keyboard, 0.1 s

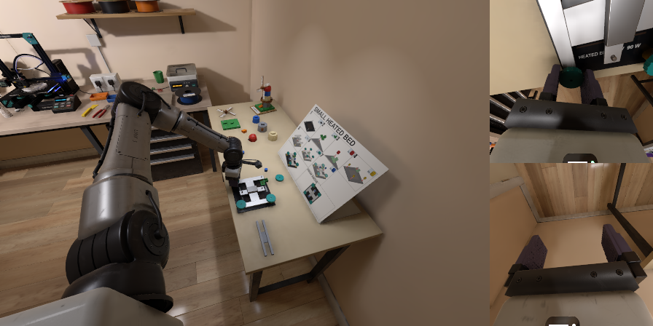R 218 524 -141, 0 100 0, -30 0 95, 94. L -44 622 522, 0 100 0, -16 0 -99, 37. Base. Head 73 45. Camera 1461, 0 70 71, 100 0 0

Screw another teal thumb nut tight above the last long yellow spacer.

L> e4 x37
